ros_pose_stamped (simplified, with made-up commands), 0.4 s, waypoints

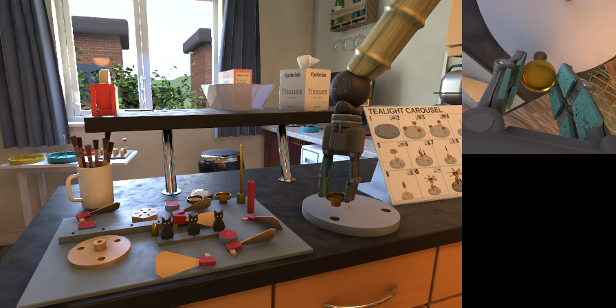R 482 -572 89, 2 18 -98, -99 13 1, 43. Base. Camera 390 101 311, 47 -86 -21, -88 -48 0
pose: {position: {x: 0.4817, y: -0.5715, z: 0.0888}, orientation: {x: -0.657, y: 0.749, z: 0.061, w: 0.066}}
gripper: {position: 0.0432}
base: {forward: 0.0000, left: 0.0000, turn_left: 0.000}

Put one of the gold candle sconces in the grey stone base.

pose: {position: {x: 0.4819, y: -0.5727, z: 0.0789}, orientation: {x: -0.657, y: 0.749, z: 0.058, w: 0.063}}
gripper: {position: 0.0334}
